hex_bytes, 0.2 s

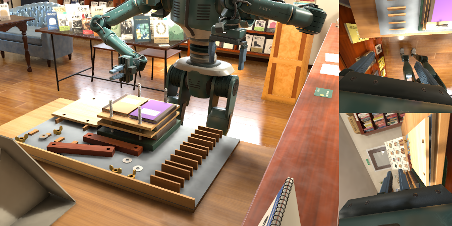R -230 470 1403, -47 0 -88, 0 100 0, 17. L 200 339 1166, 0 100 0, -73 0 68, 110. Base. Camera 603, 1 42 91, 100 -2 0

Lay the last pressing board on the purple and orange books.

7F59F28A38017E3803D79800800800800800800000800800800
